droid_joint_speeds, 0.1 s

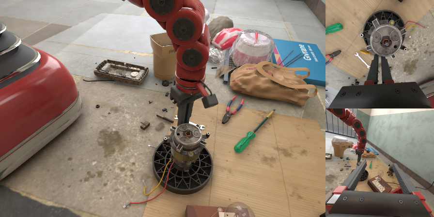R joints 42 24 -5 -3 77 -33 48, 677 -184 389, 32 94 -7, 93 -30 21, 80. L joints -24 24 19 -2 13 -22 -45, 641 230 145, 0 0 -100, -45 -89 0, 7. Torso joints 126. Camera 772 -127 572, -35 62 -70, 86 51 2

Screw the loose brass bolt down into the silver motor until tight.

[0.00, 0.00, 0.00, 0.00, 0.00, 0.00, 0.00, 0.00, -0.01, -0.13, 0.00, 0.19, 0.21, -0.15, -1.70, 1.00, 0.000]
